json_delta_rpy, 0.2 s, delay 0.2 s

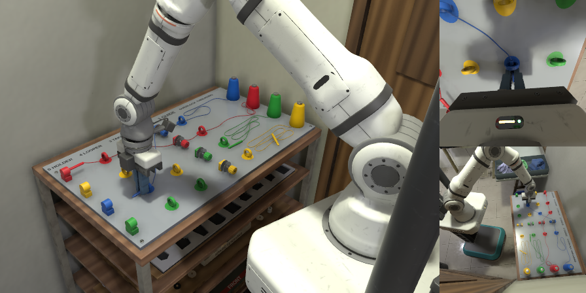R 513 254 14, 0 1 -100, -97 -26 0, 6. Base. Camera -237 520 649, 70 -46 -55, -53 -85 2

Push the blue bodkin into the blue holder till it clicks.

{"arm": {"position": {"x": -6.7, "y": 21.9, "z": 7.8}, "rotation": {"roll": 2.2, "pitch": 0.6, "yaw": 0.0}, "grip": 0.00}}
